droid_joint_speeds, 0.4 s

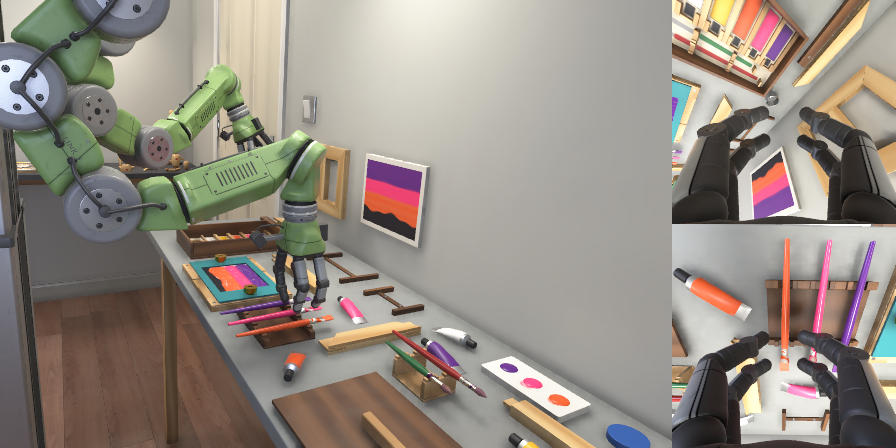R joints 1 -43 60 92 49 -134 -43, 363 -200 73, 5 0 -100, -4 100 -1, 31, tips 18 -23 147, 18 23 146, -18 23 146, -18 -23 146. L joints 32 -15 66 78 76 -139 -113, 506 354 229, 44 -16 -88, 76 60 27, 33, tips 19 24 146, 18 -25 146, -18 -24 147, -18 24 146. Torso joints 749. Base. Camera 4 -924 419, 49 84 -25, 87 -49 7

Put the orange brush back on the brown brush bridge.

[0.01, 0.01, 0.17, 0.26, 0.05, -0.07, 0.04, 0.76, 0.000, 0.000, 0.000, 0.000, 0.000, 0.000, 0.000, 0.000, 0.000, 0.000, 0.000, 0.000, 0.00, 0.00, 0.01, 0.00, 0.01, -0.01, 0.01, 0.73, 0.000, 0.000, 0.000, 0.000, 0.000, 0.000, 0.000, 0.000, 0.000, 0.000, 0.000, 0.000, -0.002, 0.000, 0.000, 0.000]
